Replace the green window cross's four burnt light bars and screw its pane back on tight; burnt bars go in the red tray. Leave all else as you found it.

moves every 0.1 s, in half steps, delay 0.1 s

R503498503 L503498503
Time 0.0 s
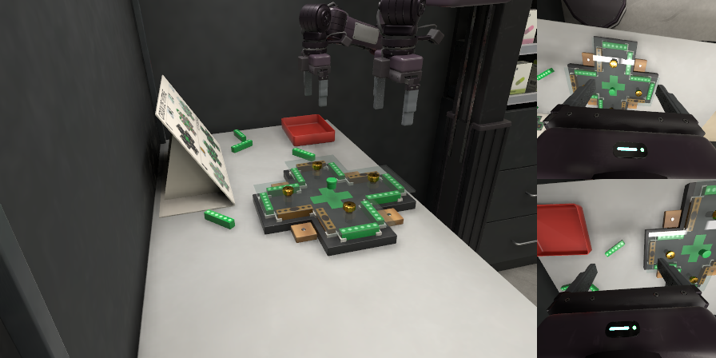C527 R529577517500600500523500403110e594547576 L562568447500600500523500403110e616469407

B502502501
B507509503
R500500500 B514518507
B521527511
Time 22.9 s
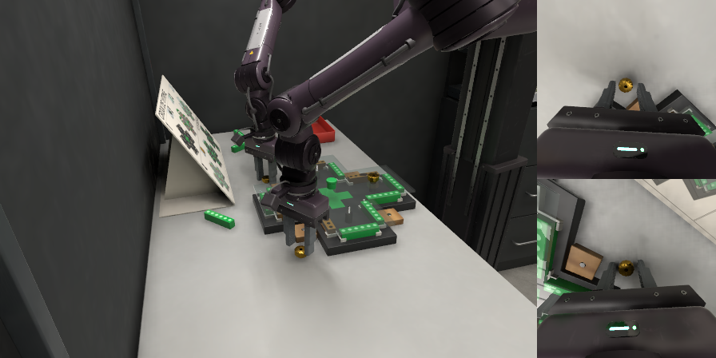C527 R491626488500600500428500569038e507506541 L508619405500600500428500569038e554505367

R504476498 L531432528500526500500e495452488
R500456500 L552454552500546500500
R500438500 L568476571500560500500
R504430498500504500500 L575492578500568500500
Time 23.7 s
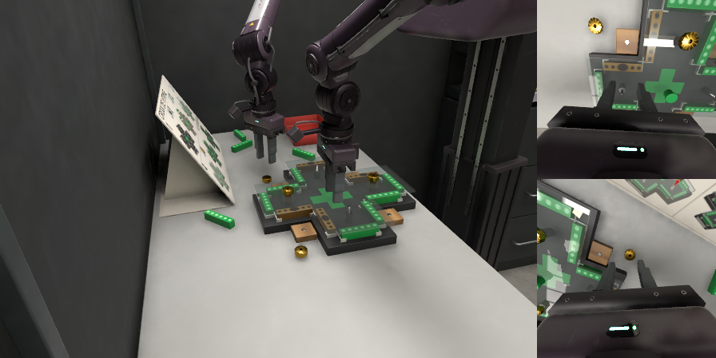C527 R492606485500600499437500578038e507497546 L530604429499600500491500600038e550494370

R526494426501582501500 L577498579501570499500
R527498428501584501500 L578498581501570499500e472500577
R527500428500584500500 L578500581500568500500
R527500428500582500500 L574502577500564500500e484520577
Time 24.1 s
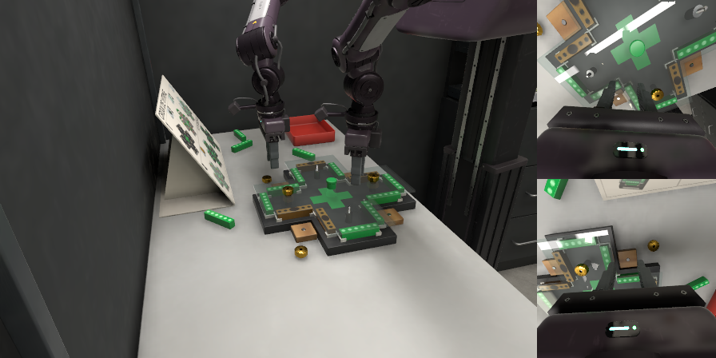C527 R497604470500600500491500600038e504503536 L547604446500600500544500590038e544494384

R527498428500582500500 L552520552500546500500e500544545
R527500428500582500500 L527536524500522500500e511556515
R523512435500572500500 L510532507500508500500e513548498
R517524448500556500500 L504520498e509530492
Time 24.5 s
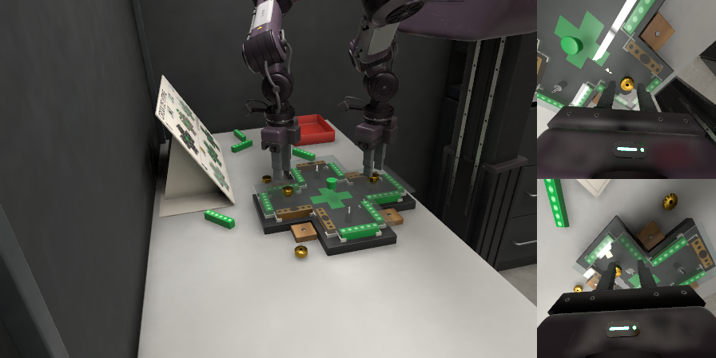C527 R502604454500600500551500586038e502509523 L558608458500600500572500570038e543502396

R511526472500532500500 L503514500e508520491
R505522494 L501512501e508518491
R503516503 Le505512491
R504512501
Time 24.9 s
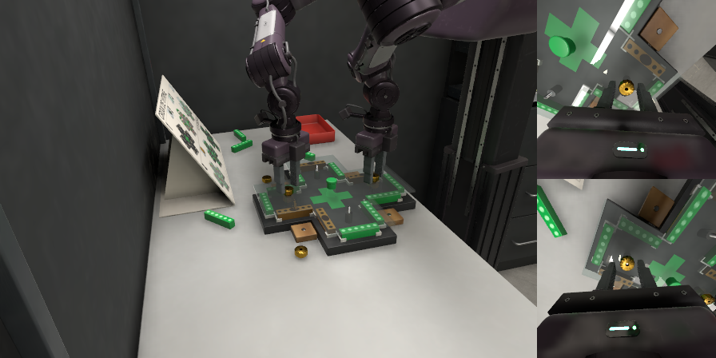C527 R504610447500600500573500569038e503514516 L558612458500600500573500569038e545508395

R503510500
R501508499
R501504499
L503500500
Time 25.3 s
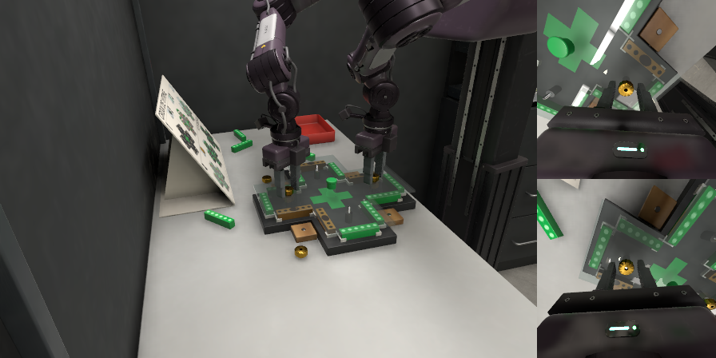C527 R504612447500600500572500569038e504515516 L558612458500600500573500569038e545509395

hold
R503498500
R500498500 L500498500500498500500
R487498502500492500500 L486498501500492500500
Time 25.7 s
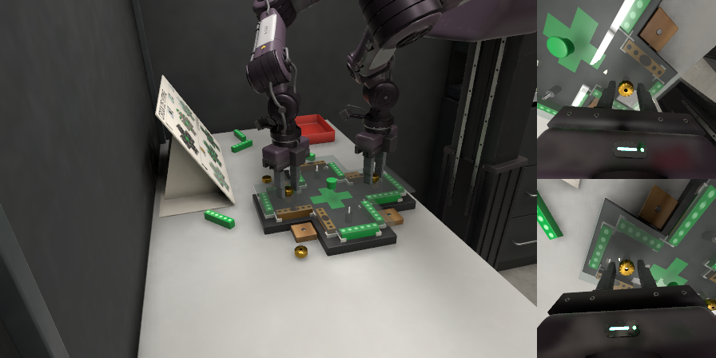C527 R504613447500600500572500569038e504516516 L558612458500600500572500569038e545509395

R473498503500484500500 L473500500500484500500
R472498499500480500500 L473500497500480500500
R474498490500480503500 L474498490501478501500
R475498475500480503500 L473498476500478503500
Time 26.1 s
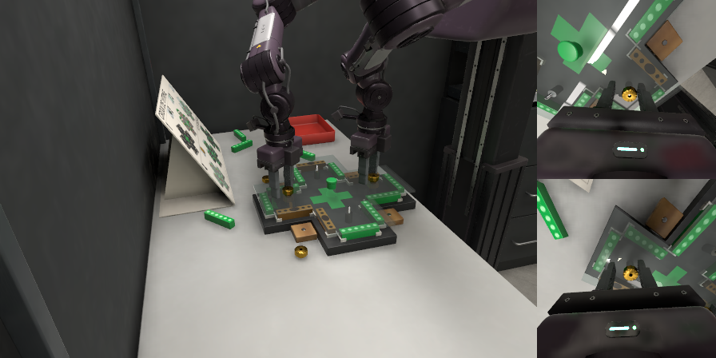C527 R501613448501600500565499576039e503514516 L555612459501600500565500576039e545509394

R480498463499480501500 L477500463499480501500
R495498458497480500500 L492500455497480500500
R511498461500480500500 L509500460500480500500
R528496469500480500500 L528498472500482500500
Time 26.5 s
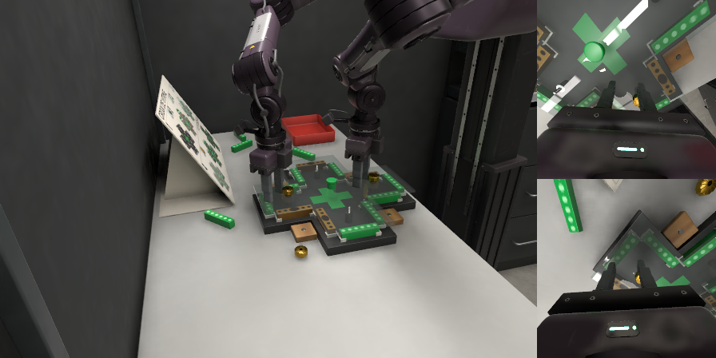C527 R495613444500600500552500585039e503513510 L549612454500600500552500586039e546509388

R541496478500480500500 L540498479497482500500
R545496489500480500500e499496486 L546500488499480499500
R542496495499480499500 L545500495500480500500
R539498505500480500500 L541500505500482500500
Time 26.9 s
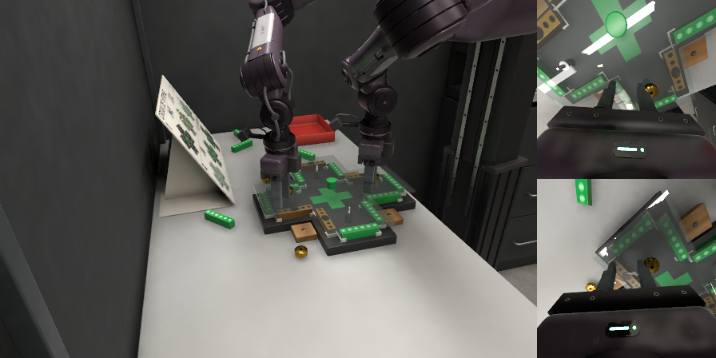C527 R501612437500600500538500592037e503513505 L555612448499600500538500593038e549510383

R533498517501480499500 L536500516500482497500
R524498530501480499500 L527500530500480497500
R515500537501480499500 L515500537500480500500
R502500537500480500500 L502500537500480500500
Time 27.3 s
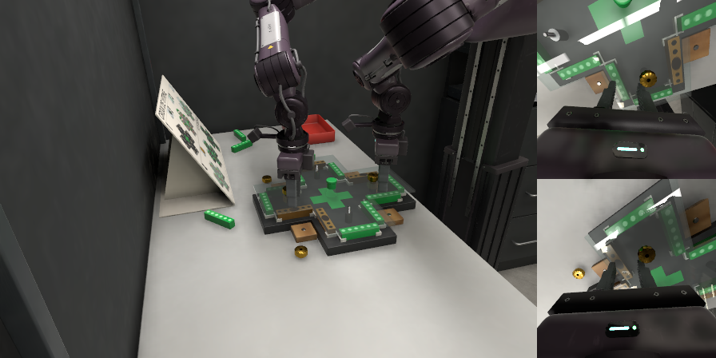C527 R508612439500600499523501597038e502512507 L562612450500600500524500597038e550514384

R489500530501480501500 L490500529501478501500
R474500520501480501500 L476500518501478501500
R466500508500480500500 L466500508500478500500
R466500496500480500500 L464500498500478500500
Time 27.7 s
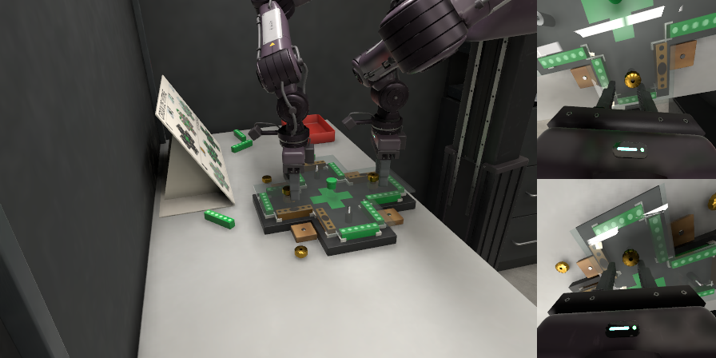C527 R508612445500600500508500600039e502511511 L562612456500600500509500600039e550517388

R470500492500480500500 L471500490499480501500
R481498483499480501500 L482498484499480501500
R491496474499480501500 L490498475499480501500
R504496466499480501500 L501500466500480500500
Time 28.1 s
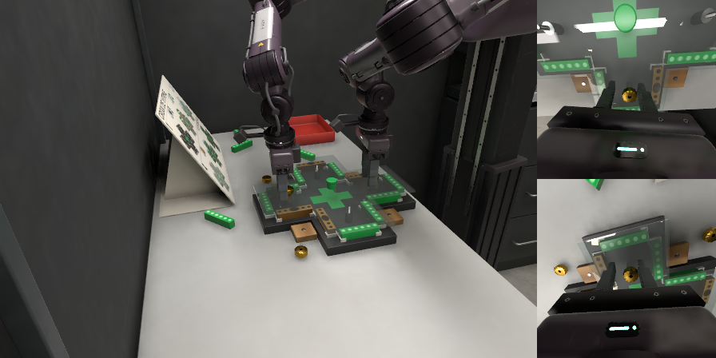C527 R500613445501600500493500600039e501509510 L555612456500600500493500600039e550517387

R513496461499480501500 L515500462500480500500
R527496467500480500500 L527500467500480500500
R534496480500480500500 L533498481500480500500
R541496496499480499500 L540498498499480499500
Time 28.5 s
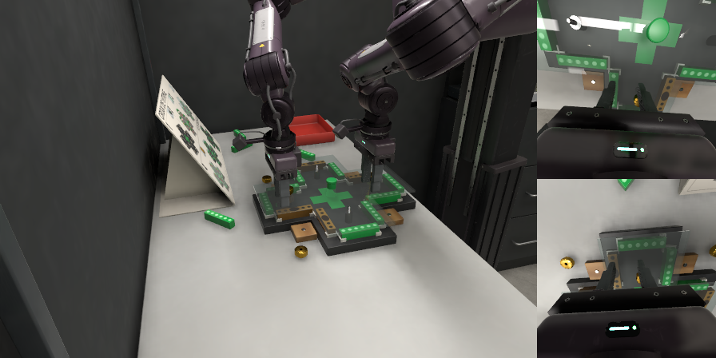C527 R501612438500600500478499597038e501508503 L555612449500600500477499597039e553517380

R543496512499480499500 L543498512499480499500
R541496520500480500500 L544500520500482500500
R537498525501480499500 L538500526500482500500e501512517
R524498530503480500500 L527500530501480499500e490500526
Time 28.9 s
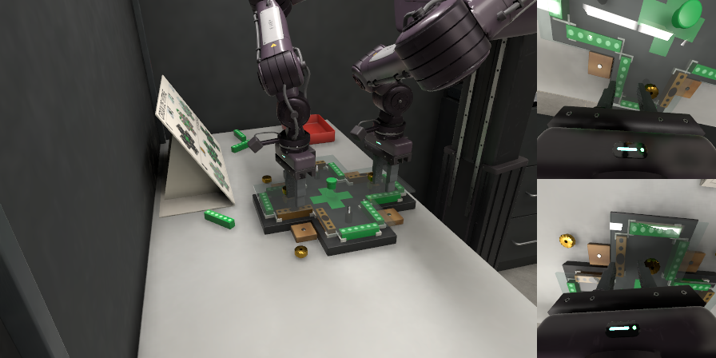C527 R509612438500600499462501593038e501508504 L563612448499600500462500592038e555520380

R510500533503480500500 L515500535501480499500e483492531
R496500537500480500500 L499500537500480500500e488498532
R485500538500482500500 L485500538500480500500e494504527
R475500528501482501500 L476500527500480500500e497502516
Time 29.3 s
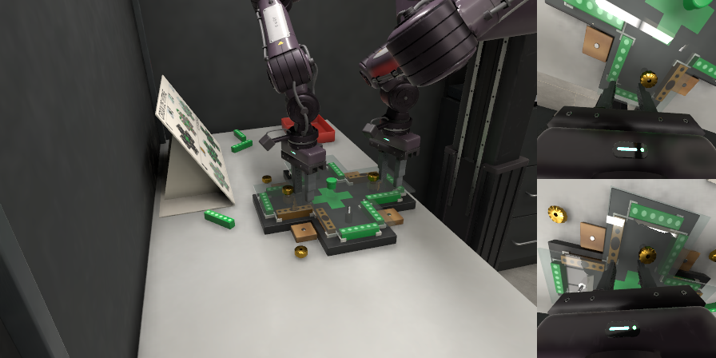C527 R513612443500600499448501585038e500507508 L567612454500600500448500586038e553520386

R471500514501480501500 L472500513500480500500e489490509
R469498496501480501500 L470500495500478503500e486478501
R472498480500480500500 L471500479500478503500e492480488
R480498471499480501500 L477500472500478500500
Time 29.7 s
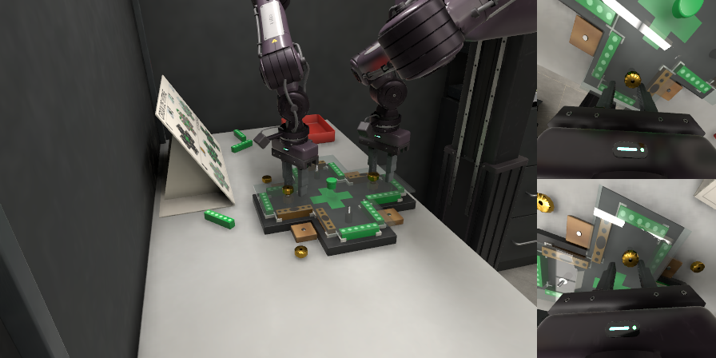C527 R508612448500600500436500577039e500505510 L562612459500600500436500577039e551519390

R489498474499478501500 L487498472500480500500
R500496473499478501500 L500498473499480501500
R511496472499480501500 L513498474499480501500
R525496475500480500500 L526498477499480499500
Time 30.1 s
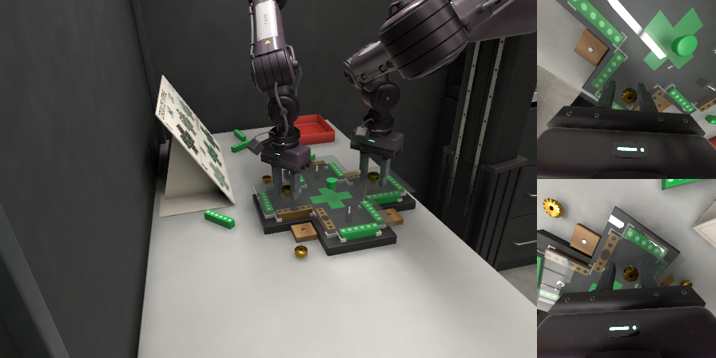C527 R503612443500600500425500566039e499503505 L557612454500600500425500566039e551518384

R537496480500480497500e501494474 L537498482500480497500
R544496493500480497500 L541498496501480499500
R536496508500480500500 L536498508500480500500
R530498524500480500500 L530498524500482500500
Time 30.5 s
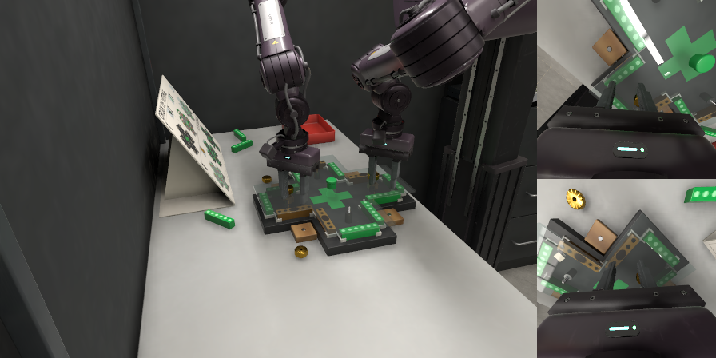C527 R509612438500600500415500553038e499502501 L562612449500600500415500552039e554520381

R522498536500480500500 L526498537500482500500e492504530
R515498543501480501500 L518500546501480499500e482494541
R509498543501480501500 L508500545501480499500e485496538
R498500538501482499500 L498500538501480501500e486494533
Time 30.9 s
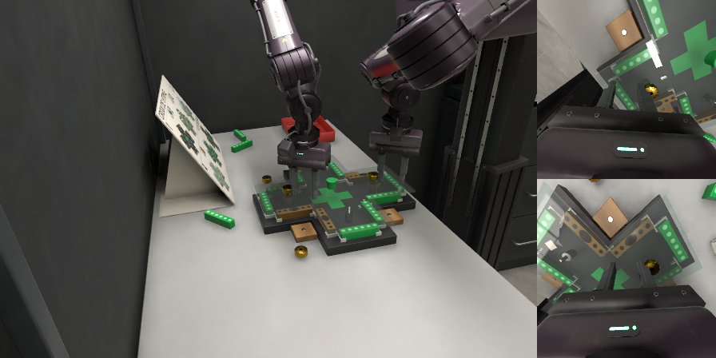C527 R514612443500600499408500539038e499501504 L568612454500600499408500539037e553521387

R485500532500482500500 L488500535501480501500e483486531
R473500527501482501500 L473500524500480500500e488486519
R461500516501480501500 L465500512500480500500
R467500500501480501500 L467500500500480500500
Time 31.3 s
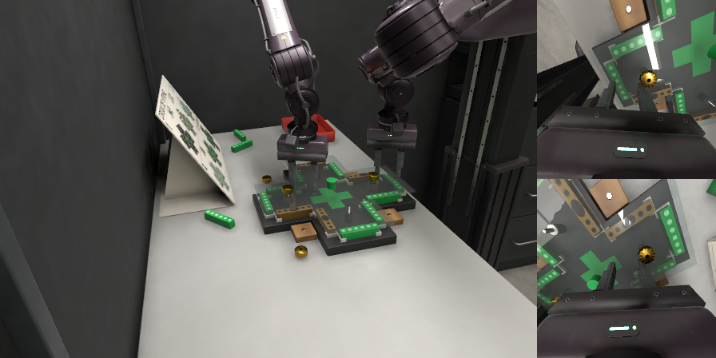C527 R513612451500600500403500525038e498499509 L567612462501600500403501525038e550519394

R474498487499480501500 L474500487500480503500
R480498477500480500500 L479498476500478503500
R484498473500480500500 L484498473500480500500
R491496484 L492498485500488500500
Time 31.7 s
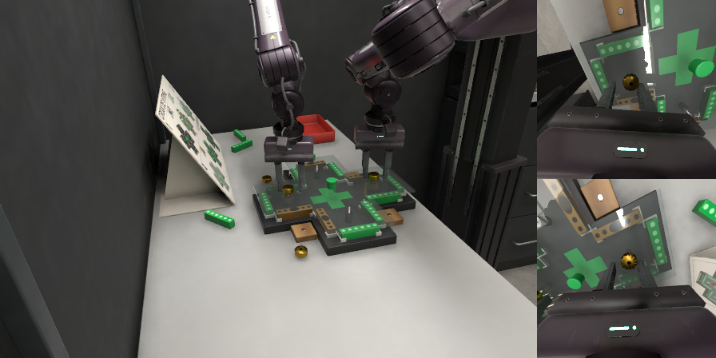C527 R506612449501600500400501509038e498497507 L560612460500600500400500509038e551519391

hold
hold
L500500503
R503500500
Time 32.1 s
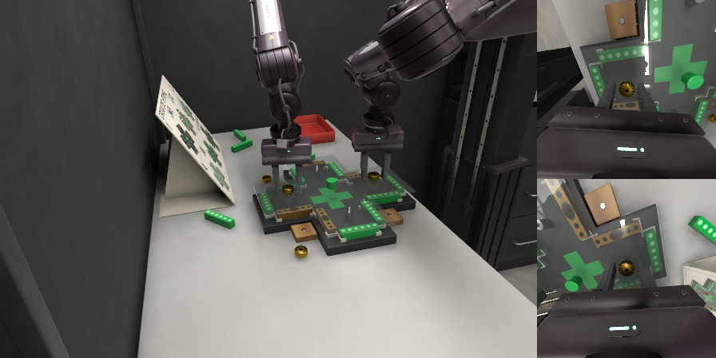C527 R504612447500600500400500504038e498496505 L559612458500600500400500504038e551519389

hold
L503498497
R504500498
hold
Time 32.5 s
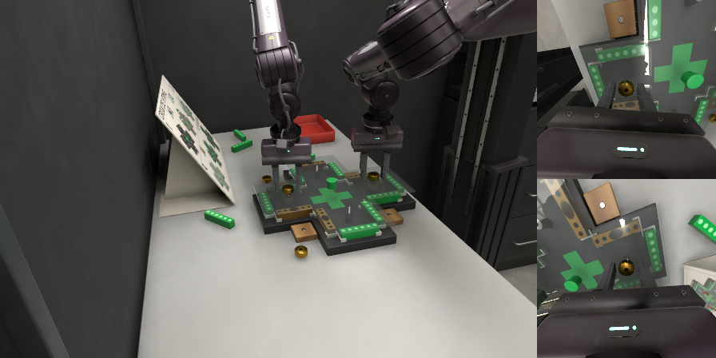C527 R504612447500600500400500505038e498496505 L558612458500600500400500504038e551519389

hold
hold
R501498499501498501476 L503500500500500500476
hold
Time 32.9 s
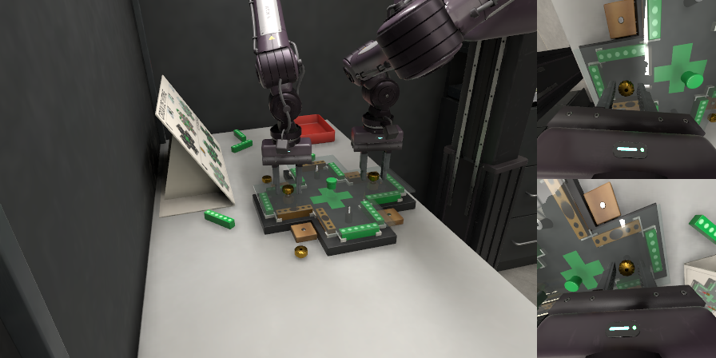C527 R505612447500600500400500505038e498496505 L558612458500600500400500504038e551519389

R503498500500500500500
hold
L503498500
hold
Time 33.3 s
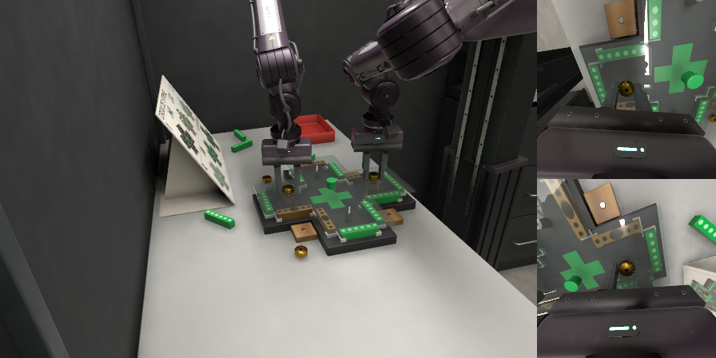C527 R504612447500600500400500504027e498496505 L558612458500600500400500504027e551519389

R504498498500476500500 L503498500500476500500
R504496498500432500500e499488489 L501496499500432500500e498498496
R503494497500400500500e498488490 L501494499500400500500e492486500
R503492500500392500500e500494497 L503492500500392500500e497492497
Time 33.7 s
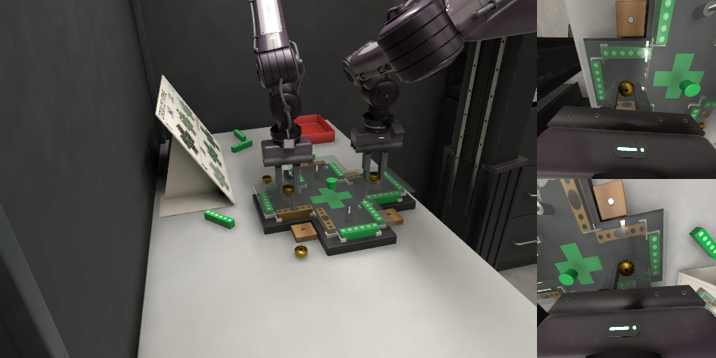C527 R504612447500600500402500480026e498495504 L558612458500600500402500480026e551519389

R503494500500416500500e500496500 L503494500500416500500e500498497
R503496500500460500500 L504498498500460500500
hold
hold
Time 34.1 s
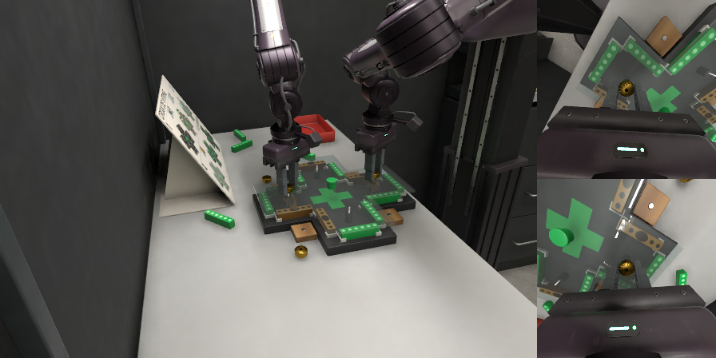C527 R505611447500600500429500429026e497494504 L558611458501600500429500429026e551518389

hold
hold
hold
R503496500
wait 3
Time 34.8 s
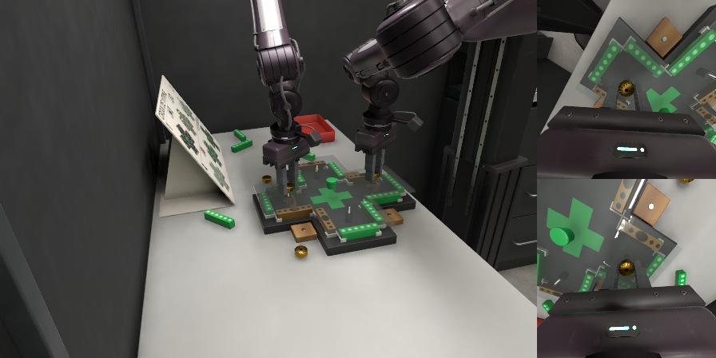C527 R505611447500600500429500429026e497494504 L558611458501600500430500429026e551518389

R500486506500504500500 L503488497500504500500e491484498
R499476516500512500500 L507478490500512500500e484466494
R495480544500534500500 L512480468499534501500e483452480
R491492573500554500500 L518490449500556500500e491452462
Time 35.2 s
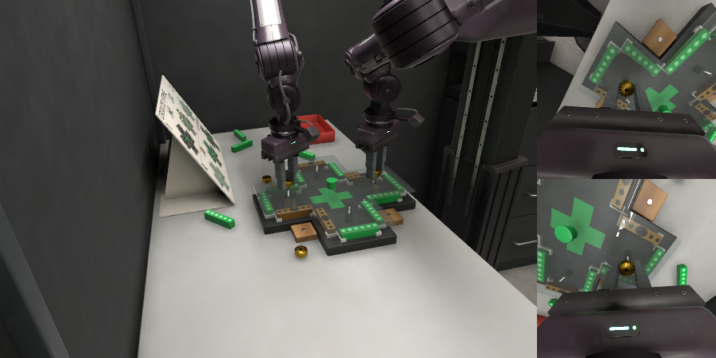C527 R504608450501600500424500435026e497492506 L559608456500600500424500435026e549515389

R488498588500568500500 L523496438500570500500e507470444
R485500594501574501500 L526498432500576500500
R487500596501574501500 L527500428500578500500
R488500597500574500500 L527500428500578500500
